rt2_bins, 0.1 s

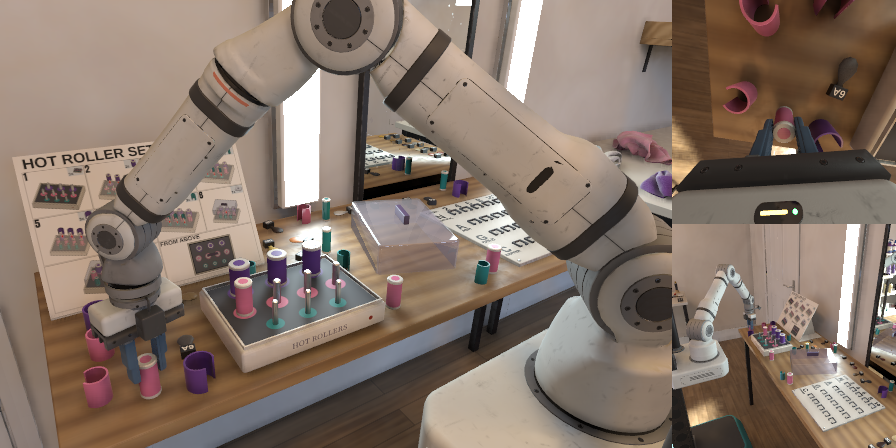R 473 430 48, 0 1 -100, 23 -97 -1, 29. Base. Camera -124 524 533, 74 -52 -41, -56 -83 3

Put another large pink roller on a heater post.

0 127 128 133 128 128 128 212 128 128 128
